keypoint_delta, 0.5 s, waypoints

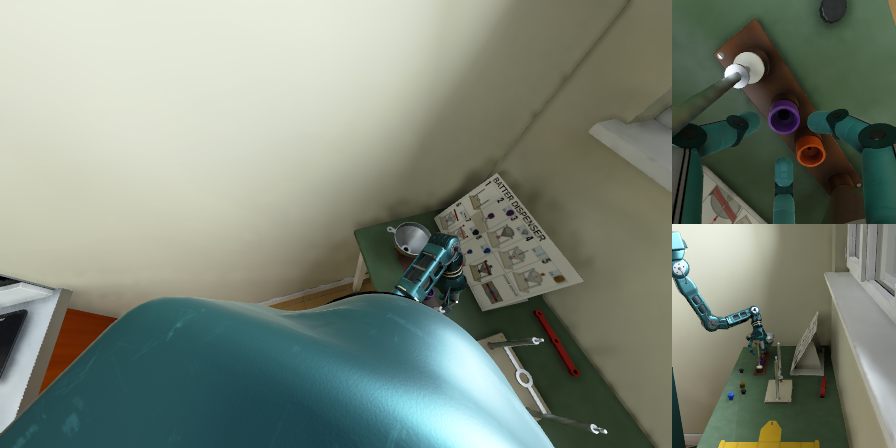R 339 779 219, 0 100 0, -66 0 75, 50, tips 0 -34 153, 29 17 152, -29 17 152. Base. Camera 875, 0 85 53, 100 0 0

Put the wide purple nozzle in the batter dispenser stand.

R500547501503500497497500504t500500499i500500500m500500500 B500500500
